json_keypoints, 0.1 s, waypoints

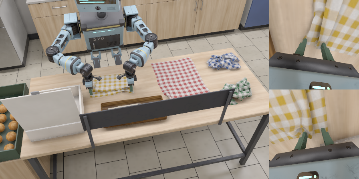R 584 -171 27, 0 1 -100, 100 -9 0, 46. L 617 127 26, 0 0 -100, -100 9 1, 46. Base. Camera 1962 -65 1386, -69 11 -71, 19 98 -3
{"right": {"points": [583.7, -171.8, 146.8, 551.0, -167.7, 26.7, 617.0, -173.9, 26.8]}, "left": {"points": [617.5, 126.5, 145.9, 584.1, 129.9, 26.1, 649.8, 123.9, 25.7]}, "base": [0.0, 0.0, 0.000]}

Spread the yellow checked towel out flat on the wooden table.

{"right": {"points": [589.3, -172.6, 174.9, 556.9, -167.6, 54.8, 623.0, -174.0, 55.1]}, "left": {"points": [623.7, 132.2, 174.1, 590.6, 135.3, 54.1, 656.3, 129.3, 54.0]}, "base": [-0.1, -0.3, 0.000]}
